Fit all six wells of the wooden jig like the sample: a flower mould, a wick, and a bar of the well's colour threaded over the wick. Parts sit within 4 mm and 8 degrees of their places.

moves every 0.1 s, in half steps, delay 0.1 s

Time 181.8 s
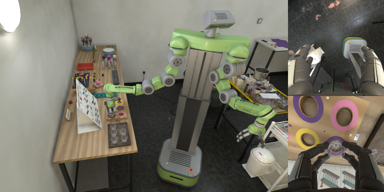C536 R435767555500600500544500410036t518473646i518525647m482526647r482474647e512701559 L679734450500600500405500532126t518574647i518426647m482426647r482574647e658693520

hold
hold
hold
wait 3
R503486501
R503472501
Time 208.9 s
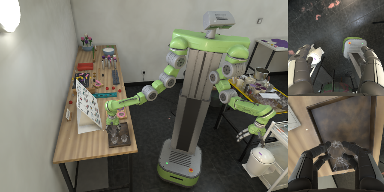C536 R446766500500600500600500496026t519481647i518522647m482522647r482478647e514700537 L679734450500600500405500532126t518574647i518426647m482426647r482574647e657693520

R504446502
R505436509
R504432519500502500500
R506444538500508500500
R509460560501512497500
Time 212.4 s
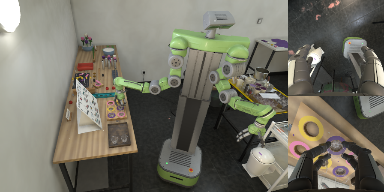C536 R452767580500600500575500433025t519481647i518522647m482522647r482478646e528707568 L679734450500600500405500532126t518574647i518426647m482426647r482574647e658693520

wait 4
Rt500501499i500497499m500497499
Rt500501500i500499500m500499500r500501500
Rt500499500i500501500m500501500r500499500
Rt500499500i500502500m500502500r500498500
Rt500498500i500502500m500502500r500498500
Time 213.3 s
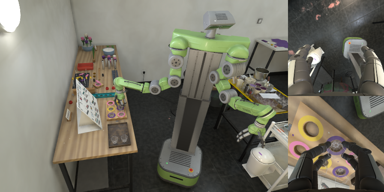C536 R452767580500600500575500433027t519480647i518523647m482523647r482477647e528707568 L679734450500600500405500532126t518574647i518426647m482426647r482574647e658693520

Rt500497500i500503500m500503500r500497500
Rt500493500i500506500m500506500r500494500
Rt500491500i500508500m500508500r500492500
Ri500506500m500505500r500495500
Rr500497500
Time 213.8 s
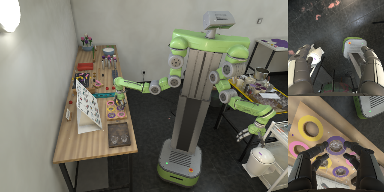C536 R452767580500600500575500433044t519470647i518530647m482530647r482470647e528707568 L679734450500600500405500532126t518574647i518426647m482426647r482574647e658693520

hold
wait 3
R501486502
R502472499
R503458494
R503450485
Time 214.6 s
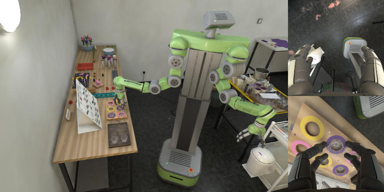C536 R452763580500600500575500433046t519469647i518531647m482531647r482469647e528706567 L679734450500600500405500532126t518574647i518426647m482426647r482574647e658693520

R502452464
R506462441
R505470421
R505478407
R501486401
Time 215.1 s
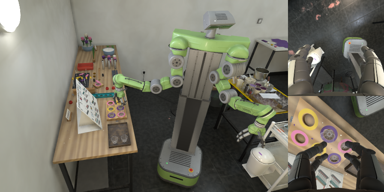C536 R453753565500600500575500433046t519469647i518531647m482531647r482469647e529702562 L679734450500600500405500532126t518574647i518426647m482426647r482574647e657693520

R500492399
R497496398
R496498396
R494498397
R493498398
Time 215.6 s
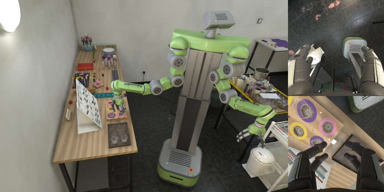C536 R452752537500600501575500433046t519469647i518531647m482531647r482469647e526699553 L679734450500600500405500532126t518574647i518426647m482426647r482574647e657693520

R493500398
R493498398
R494500397
R494500400
R495506406
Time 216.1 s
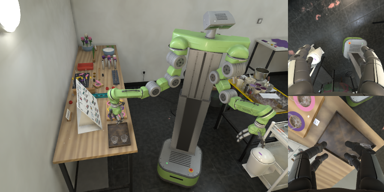C536 R450752509501600501575500433046t519469647i518531647m482531647r482469647e519694541 L679734450500600500405500532126t518574647i518426647m482426647r482574647e658693520

R497510414
R499514425
R498514436
R500516452
R502518464
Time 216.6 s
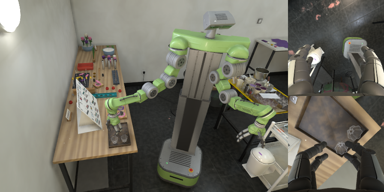C536 R449756488501600501575500433046t519469647i518531647m482531647r482469647e513690530 L679734450500600500405500532126t518574647i518426647m482426647r482574647e657693520

R503518477
R501512486
R500506493
hold
hold
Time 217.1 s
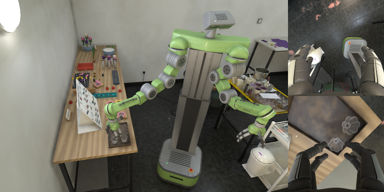C536 R449760483501600500575500433046t519469647i518531647m482531647r482469647e512690527 L679734450500600500405500532126t518574647i518426647m482426647r482574647e657693520

hold
R504504502
R504512502
R504520502
R501524502
R501524502
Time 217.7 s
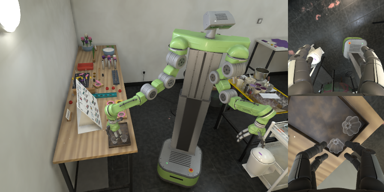C536 R450763483500600500575500433046t519469647i518531647m482531647r482469647e512691527 L679734450500600500405500532126t518574647i518426647m482426647r482574647e657693520

R502522503
R504516502
R503510501
R501506502
R501502502
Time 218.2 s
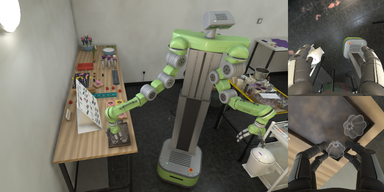C536 R450768483500600500575500433046t519469647i518531647m482531647r482469647e512692527 L679734450500600500405500532126t518574647i518426647m482426647r482574647e657693520

hold
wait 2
Rt500506500i500494500m500495500r500505500
hold
Rt500506500i500494500m500495500r500505500
Rt500506500i500494500m500495500r500505500
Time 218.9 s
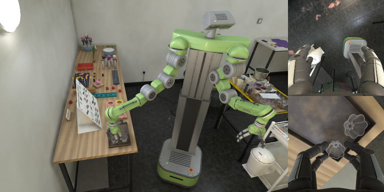C536 R450769483500600500575500433037t519474647i518527647m482527647r482473647e512692527 L679734450500600500405500532126t518574647i518426647m482426647r482574647e657693520

Rt500506500i500494500m500495500r500505500
Rt500506500i500494500m500495500r500505500
Rt500501500i500497500m500498500r500505500
Ri500499499m500500499r500505500
Rt500504499i500494498m500495499r500503499
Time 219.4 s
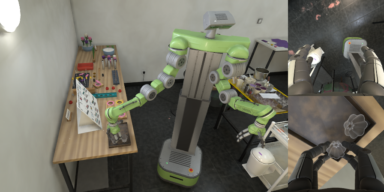C536 R450769483500600500575500433028t519479647i518523648m482523647r482478647e512692527 L679734450500600500405500532126t518574647i518426647m482426647r482574647e657693520

hold
Rm500495499
hold
hold
R503484501m500497499
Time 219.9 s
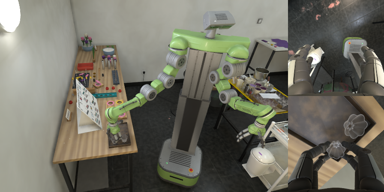C536 R450769483500600500575500433026t519480647i518522647m482521647r482479647e512692527 L679734450500600500405500532126t518574647i518426647m482426647r482574647e657693520

R503470501
R502454503
R502442503500502500500
R500434509500504500500
R500432521500504500500
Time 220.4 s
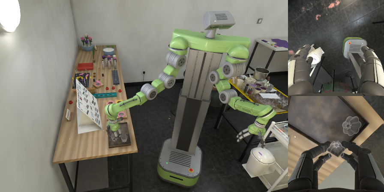C536 R450758483500600500574500433026t519480647i518522647m482521646r482479646e513689528 L679734450500600500405500532126t518574647i518426647m482426647r482574647e657693520

R496444541500510500500
R492460562500516500500
R488470583501522497500
R487474597501526497500
R487482602500528500500
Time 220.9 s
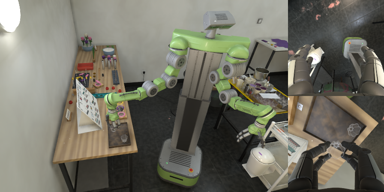C536 R447746498500600500564500423026t519480647i518522647m482521646r482479646e515688538 L679734450500600500405500532126t518574647i518426647m482426647r482574647e657693520

R488488604500530500500
R487492606502532499500
R485496607502532499500
R484498606502532499500
R483498604500532500500
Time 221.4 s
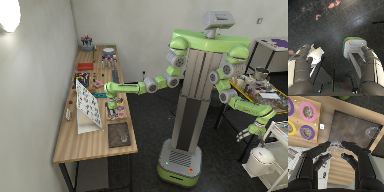C536 R443744527500600499539499408026t519480647i518522647m482521646r482479646e516689550 L679734450500600500405500532126t518574647i518426647m482426647r482574647e658693520

R483498604501532502500
R484500606503532501500
R483498607502532499500
R481498603500532500500
R479498604501532502500
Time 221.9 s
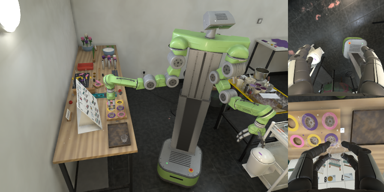C536 R437744555500600499510499400026t519480647i518522647m482521646r482479646e513688561 L679734450500600500405500532126t518574647i518426647m482426647r482574647e658693520

R479500604503530501500
R479506604501530502500
R480514601501528502500
R483518595500526500500
R485520587500524500500
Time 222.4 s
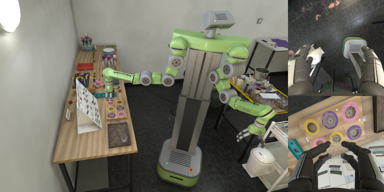C536 R431746582500600500482500402026t519480647i518522647m482521646r482479646e506685572 L679734450500600500405500532126t518574647i518426647m482426647r482574647e658693520

R489524573501518502500
R491530556501514502500
R495536535503510501500
R498536517
R501530506
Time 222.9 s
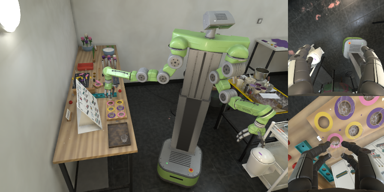C536 R427755598501600500468500405026t519480647i518521647m482521646r482479646e501685578 L679734450500600500405500532126t518574647i518426647m482426647r482574647e658693520

R501522502
hold
hold
hold
hold
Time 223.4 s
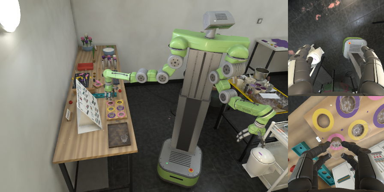C536 R427759598500600500468500405026t519480647i518521647m482521646r482479646e501686578 L679734450500600500405500532126t518574647i518426647m482426647r482574647e658693520

R503508501
R503520501500502500500
R502528499
R502530499
R503526501
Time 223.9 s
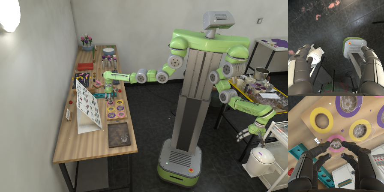C536 R427764598501600500467500405026t519480647i518521647m482521646r482479646e500688578 L679734450500600500405500532126t518574647i518426647m482426647r482574647e658693520

R503518501
R503510501
hold
hold
hold
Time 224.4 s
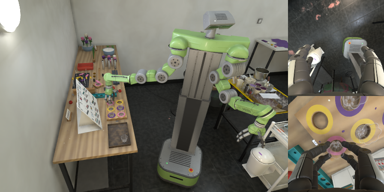C536 R427767598500600500467500405026t519480647i518521647m482521646r482479646e500688579 L679734450500600500405500532126t518574647i518426647m482426647r482574647e658693520

hold
Rt500502499i500498500m500499500
Rt500499500i500500501m500500501r500500501
Ri500501500m500501500r500499500
Rt500498500i500501500m500502500r500498500
Rt500498500i500502499m500502499r500497499
Rt500497500i500503500m500503500r500496500
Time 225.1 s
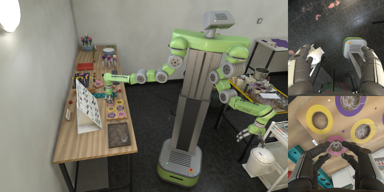C536 R427767598500600500467500405029t519478647i518523647m482523647r482478647e500688579 L679734450500600500405500532126t518574647i518426647m482426647r482574647e658693520

Rt500491500i500508500m500508500r500491500
Rr500493500
Rr500495500
Ri500502499
hold
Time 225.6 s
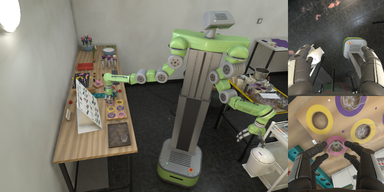C536 R427767598500600500467500405046t519469647i518530646m482531647r482469646e500688579 L679734450500600500405500532126t518574647i518426647m482426647r482574647e658693520

hold
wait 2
R502484499
R503470498
R505454493
R508446482
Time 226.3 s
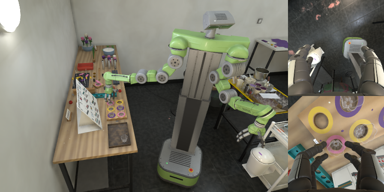C536 R428762597500600500467500405046t519469647i518531646m482531647r482469646e501688578 L679734450500600500405500532126t518574647i518426647m482426647r482574647e658693520

R514450460
R522462437
R528472415
R533478401
R537488396500498500500
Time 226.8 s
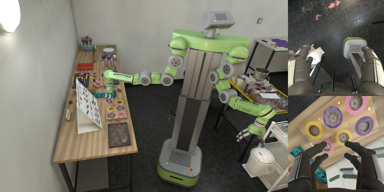C536 R433752579500600501467501405046t519469647i518531646m482531647r482469646e510688569 L679734450500600500405500532126t518574647i518426647m482426647r482574647e658693520

R539494395
R541498394
R542498396
R542500396497498499500
R541500398
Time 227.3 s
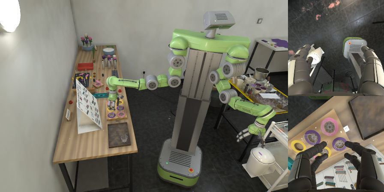C536 R444751551499600501469501405046t519469647i518531646m482531647r482469646e521691558 L679734450500600500405500532126t518574647i518426647m482426647r482574647e657693520

R543500397
R542498396
R540498397499498498500
R540500397
R538500398
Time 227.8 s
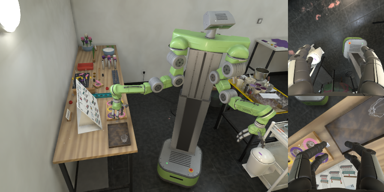C536 R455751523500600501470501405046t519469647i518531646m482531647r482469646e527690549 L679734450500600500405500532126t518574647i518426647m482426647r482574647e657693520

R537502399e506500467
R534504402e502502464
R531510409497498499500e499500466
R528512420e497500467 Le500498500
R526516432
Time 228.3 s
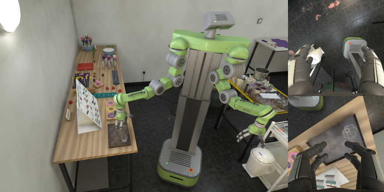C536 R464754497500600501470501404046t519469647i518531646m482531647r482469646e528690540 L679734450500600500405500532126t518574647i518426647m482426647r482574647e658693520

R520518447
R514520460
R510520473
R507514484
R503506494
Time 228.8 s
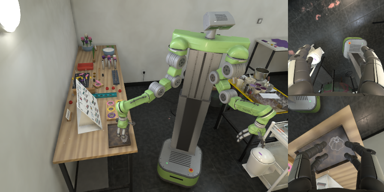C536 R467759487500600500470500404046t519469647i518531646m482531647r482469646e527691535 L679734450500600500405500532126t518574647i518426647m482426647r482574647e657693520

hold
hold
hold
R504506502
R504514502
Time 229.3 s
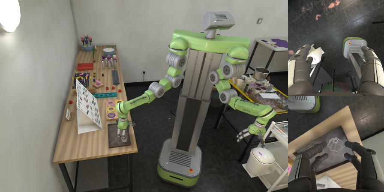C536 R467760486500600500470500404046t519469647i518531646m482531647r482469646e527691535 L679734450500600500405500532126t518574647i518426647m482426647r482574647e657693520

R504522502
R502524503
R504526502
R501522502
R501518502
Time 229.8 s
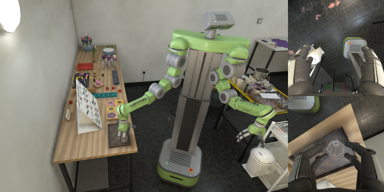C536 R468767487500600500470500404046t519469647i518531646m482531647r482469646e527694535 L679734450500600500405500532126t518574647i518426647m482426647r482574647e658693520

R501512502
hold
R501500502
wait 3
Rt500506499i500496500m500495500r500505500
hold
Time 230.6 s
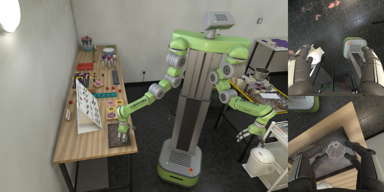C536 R468768487500600500470500404046t519469647i518531646m482531647r482469646e527694535 L679734450500600500405500532126t518574647i518426647m482426647r482574647e657693520

Rt500506499i500496500m500495500
Rt500505500i500496500m500495500r500505500
Rt500504500i500496500m500495500r500505500
Rt500504500i500496500m500495500
Rt500504500i500496500m500495500r500505500
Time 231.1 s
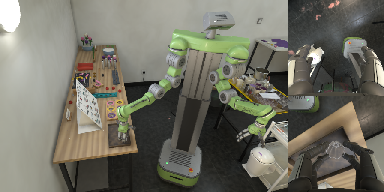C536 R468768487500600500470500404031t519478646i518524646m482524647r482477647e527694535 L679734450500600500405500532126t518574647i518426647m482426647r482574647e657693520

Rt500499500i500496500m500500499r500499500
Rt499501500i500498500m500497499r500503499
Rt499502499i500498499m500496499r500504499
Rr500504499
Rt500503499
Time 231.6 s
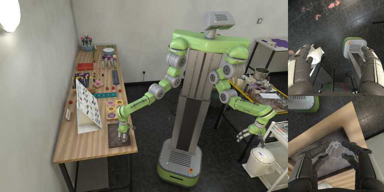C536 R468768487500600500470500404029t518478647i518523646m482523647r482478646e527694535 L679734450500600500405500532126t518574647i518426647m482426647r482574647e657693520

hold
hold
R503486501
R503472501
R501456502
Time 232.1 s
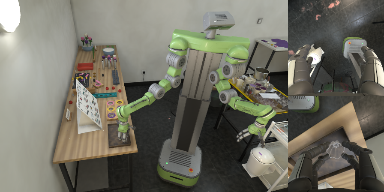C536 R468766486500600500471500404028t518479646i518523646m482522647r482478646e528694535 L679734450500600500405500532126t518574647i518426647m482426647r482574647e657693520

R500444504
R499434510
R498434520
R495446540
R489460562500502500500
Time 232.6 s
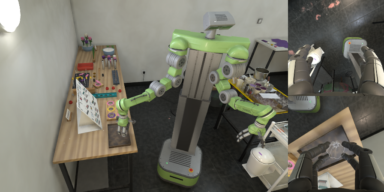C536 R467751489499600499471499404028t518479646i518523646m482522647r482478646e529688538 L679734450500600500405500532126t518574647i518426647m482426647r482574647e657693520

R485470582502504499500
R483474595502504499500
R484480601500504500500
R485486603500504500500
R484492606502504499500
